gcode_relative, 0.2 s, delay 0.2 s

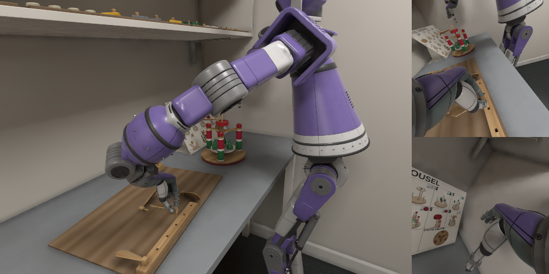R 411 -258 252, 27 -32 -91, 59 -69 42, 96, tips 15 -12 123, 21 106 124, 4 106 125, -13 107 122. L 243 508 83, -28 -5 -96, -19 98 1, 0, tips 15 -35 124, 16 -57 125, 7 -44 67, -10 -40 59. Base. Camera -171 945 501, 52 -79 -33, -84 -54 -4

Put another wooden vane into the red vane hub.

T2 G91 G1 X10.3 Y-41.0 Z20.0 A-0.2 B-0.2 C4.9 S0.1
T2 M100 (middle) 0.0 -0.1 -1.4
T2 M100 (ring) 0.0 -0.6 -1.1
